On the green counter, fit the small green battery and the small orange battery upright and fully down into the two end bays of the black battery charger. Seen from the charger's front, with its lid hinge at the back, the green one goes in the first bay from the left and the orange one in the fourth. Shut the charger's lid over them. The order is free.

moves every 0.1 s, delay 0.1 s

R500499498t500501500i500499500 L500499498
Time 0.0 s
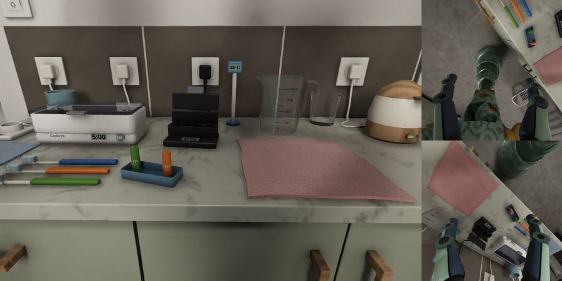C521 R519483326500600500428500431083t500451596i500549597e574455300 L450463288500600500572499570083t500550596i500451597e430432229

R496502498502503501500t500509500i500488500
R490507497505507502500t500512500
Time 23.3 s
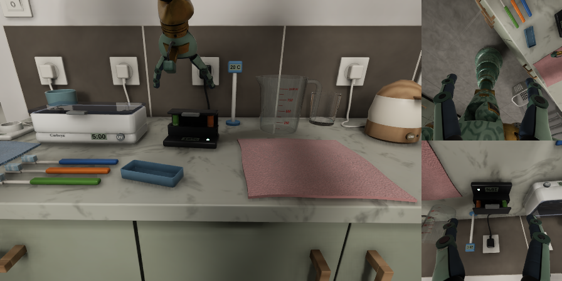C521 R490514350502582558400500505083t500450597i500549597e544449314 L450463288500600500572500570083t500550596i500451597e430432229

hold
hold
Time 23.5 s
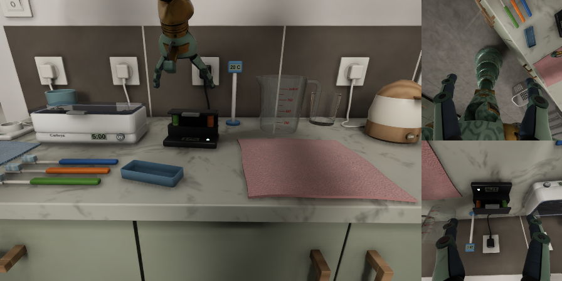C521 R490514350502582558400500505083t500450597i500549597e543449314 L450463288500600500572500570083t500550596i500451597e430432229

hold
hold
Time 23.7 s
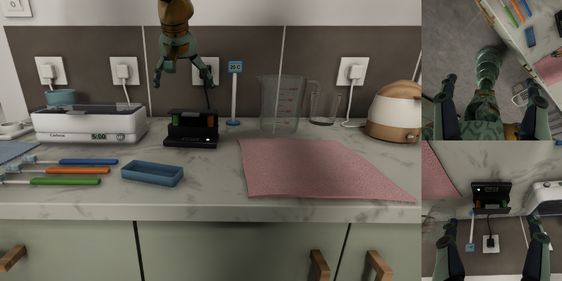C521 R490514350502582558400500505083t500450597i500549597e544449314 L450463288500600500572500570083t500550596i500451597e430432229

hold
hold
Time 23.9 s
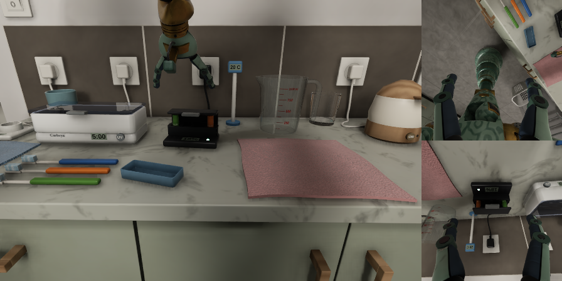C521 R490514350502582558400500505083t500450597i500549597e544449314 L450463288500600500572500570083t500550596i500451597e430432229

hold
hold
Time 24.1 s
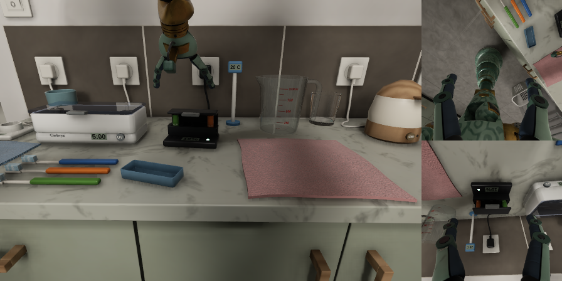C521 R490514350502582558400500505083t500450597i500549597e544449314 L450463288500600500572500570083t500550596i500451597e430432229

done
